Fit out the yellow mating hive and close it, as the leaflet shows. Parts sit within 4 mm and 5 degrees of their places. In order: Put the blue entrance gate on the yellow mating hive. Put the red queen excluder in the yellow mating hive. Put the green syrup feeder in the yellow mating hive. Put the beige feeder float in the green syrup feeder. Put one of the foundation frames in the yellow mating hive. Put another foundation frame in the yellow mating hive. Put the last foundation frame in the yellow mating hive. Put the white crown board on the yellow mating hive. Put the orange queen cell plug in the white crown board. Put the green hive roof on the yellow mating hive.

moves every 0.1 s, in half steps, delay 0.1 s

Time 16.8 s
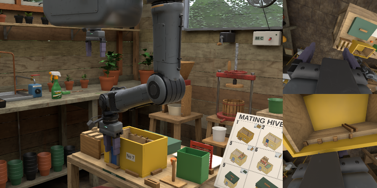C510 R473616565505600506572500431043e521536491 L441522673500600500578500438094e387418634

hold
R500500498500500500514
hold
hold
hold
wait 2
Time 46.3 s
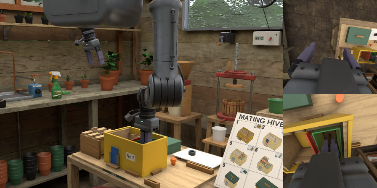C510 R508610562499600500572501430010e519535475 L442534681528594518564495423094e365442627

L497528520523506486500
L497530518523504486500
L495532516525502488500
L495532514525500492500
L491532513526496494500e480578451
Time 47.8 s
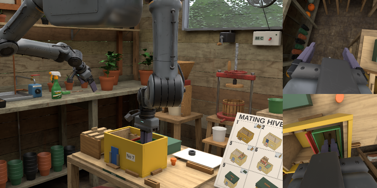C510 R508610562499600500572501430010e519535475 L429567681516575564573534441094e363510578

L491558438485486515500e553558432
L497556432481490513500e557552434
L503552428477492514500e559546435
L510548423475494512500e562538441
L518544420475494508500e562532443
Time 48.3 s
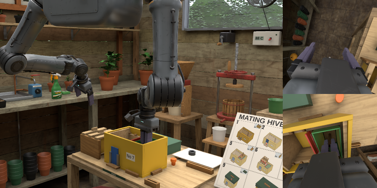C510 R508610562499600500572501430010e519535475 L428582662499587550575534443094e379524560

L522540420474496506500e560526447
L526536420472500504500e559522452
L528530424472500502500e557516458
L531524428474500500500e555512462
L535520431476502498500e552510464
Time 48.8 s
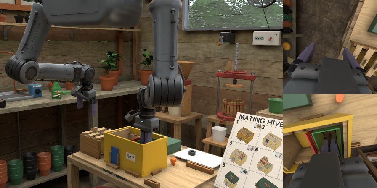C510 R508610562499600500572501430010e519535475 L435592640495596526574522437094e395530546

L533514437478504498500e548508468
L532510444480504497500
L530508450482504497500
L525504458484502497500
L521502464486502495500
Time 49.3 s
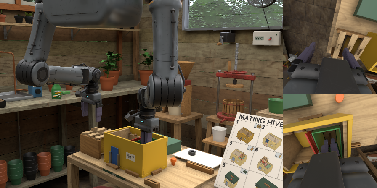C510 R508610562499600500572501430010e519535475 L443596624498600507573507431094e405531539

L516502473490502497500
L513502481494502498500
L505500492
L502500496498500498500
hold
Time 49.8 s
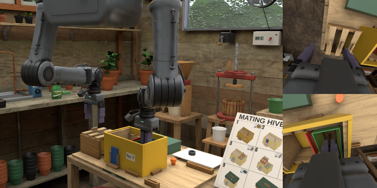C510 R508610562499600500572500430010e519535475 L447596618500600500572500430094e410531536

hold
R500502500500500500510 L500476500500500502460
L500456500500500500460
L500466500500500500460
L500488500
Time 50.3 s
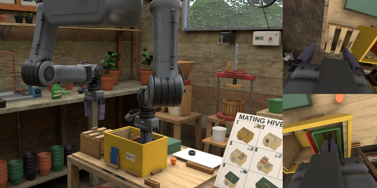C510 R508610562499600500572500430020e519535475 L447590618500600500572500430094e410531536

L500520500
L500550500500500500460
L500556500500500500462
L500546500
L500526500
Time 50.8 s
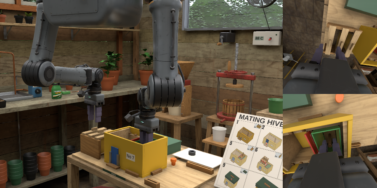C510 R508610562499600500572500430020e519535475 L447599618500600499572500430030e410531537

hold
hold
hold
hold
L500510500
L498522500
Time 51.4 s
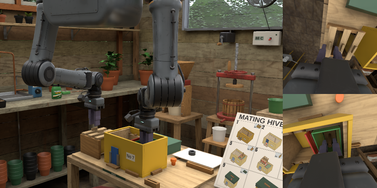C510 R508610562499600500572501430020e519535475 L447601618500600500572500430028e409531538

L498524500
L500520500502500498472
L500514500
L500510500500500500500
hold
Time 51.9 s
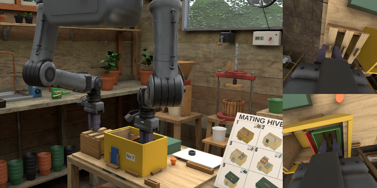C510 R508610562499600500572500430020e519535475 L447607618501600500572500430028e410531538

hold
hold
hold
hold
hold
R500474500 L500468500
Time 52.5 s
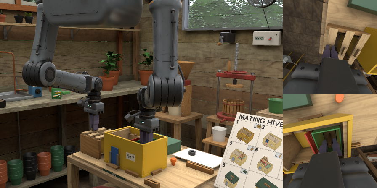C510 R508610562499600500572501430020e519535475 L447607618500600500572500430007e410531538

R500448502 L500434500
R509434507 L500412500
R523428514502500498500 L504404498e497496492
R544440527504500496500 L517406487502500498500e487494491
R563462539504500496534 L534414473506500494500
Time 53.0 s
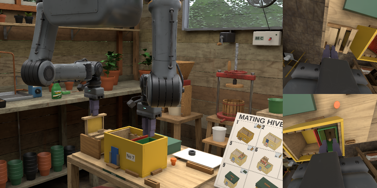C510 R514594566501600502572501430020e519535474 L448584617501600501572500430007e409530535

R574486549502500496500 L551424462509500491500
R582504554504500496500 L565432453511500489500
R582520554 L574442444509500489500
R580532550504500496500 L578454438506500494500
R578538552506500496500 L579470434498500500500
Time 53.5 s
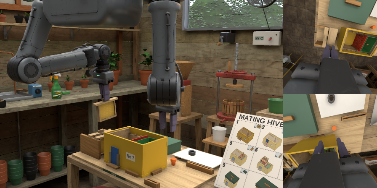C510 R535596580504600505572500430054e521536488 L466566603509599510572501431007e394528539

R578542550504500496500 L579490430490500505500
R576548547504500496500 L571520435489500509500
R571556545506500496500 L556546448489500511500
R565562539504500496500 L536564467491500509500
R559564536504500496500 L521568482492500505500
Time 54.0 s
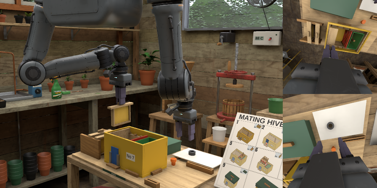C510 R556611592508599508572500431054e530533503 L482573588501600502572501431007e399532552

R540556525e533484542 L507550491
R521546512504500498500 L502530498
R508526505 L498514500
L498504500
hold
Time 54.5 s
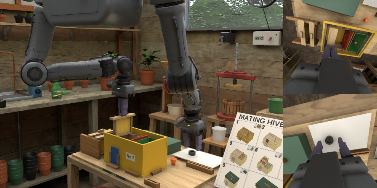C510 R562620596509599510572500430054e535531510 L483581587500600500572500431007e400532552

hold
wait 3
L502508502
L502520502502500500500
L500530500
L498538500
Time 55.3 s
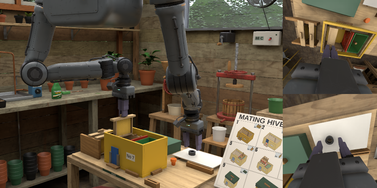C510 R562620596509599510572500430054e535531510 L483584587500600501572501431007e399532553

L500550500
L500560500
L500560500
L500554500
L500540500
